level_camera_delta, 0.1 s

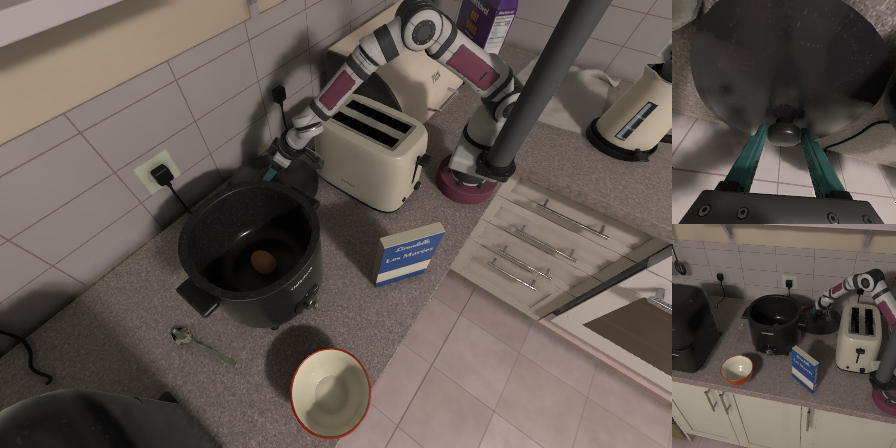R -197 649 604, -54 83 16, -29 0 -96, 47. Camera 726, -1 83 56, 100 1 0

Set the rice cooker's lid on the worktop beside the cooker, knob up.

R501514499500500500490
